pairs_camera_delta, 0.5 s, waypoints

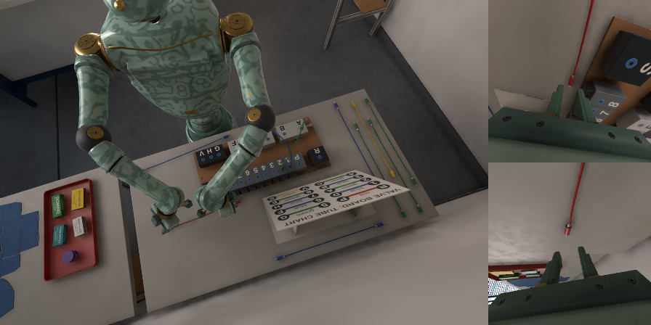R -325 254 901, -38 64 67, 67 69 -28, 33. L -43 158 917, 31 22 92, -33 -88 33, 24. Base. Camera 1801, -7 -33 -94

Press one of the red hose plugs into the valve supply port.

R: position x=+5 y=+11 z=+31 rotation rx=-0.4 ry=-0.4 rz=-0.6 | L: position x=+8 y=+1 z=+24 rotation rx=+0.1 ry=+0.3 rz=+0.8 | base forward=+0 left=+0 turn_left=+0.0
